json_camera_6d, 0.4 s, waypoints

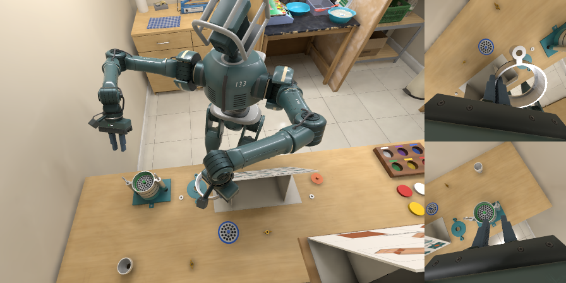R -375 24 809, -4 89 44, -99 -11 12, 26. L 29 173 670, 7 55 83, -69 -58 44, 3. Base. Camera 983, -6 -56 -83
{"right": {"position": [-0.375, 0.024, 0.809], "rotation": [-0.158, 0.433, -0.887, -0.986, -0.110, 0.122], "gripper": 0.026}, "left": {"position": [0.029, 0.173, 0.670], "rotation": [-0.722, 0.604, -0.338, -0.689, -0.578, 0.438], "gripper": 0.003}, "base": [0.000, 0.000, 0.000]}

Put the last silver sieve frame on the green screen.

{"right": {"position": [-0.375, 0.024, 0.809], "rotation": [-0.159, 0.433, -0.887, -0.986, -0.109, 0.123], "gripper": 0.026}, "left": {"position": [0.028, 0.172, 0.669], "rotation": [-0.722, 0.603, -0.339, -0.689, -0.578, 0.438], "gripper": 0.000}, "base": [0.030, -0.063, -0.184]}
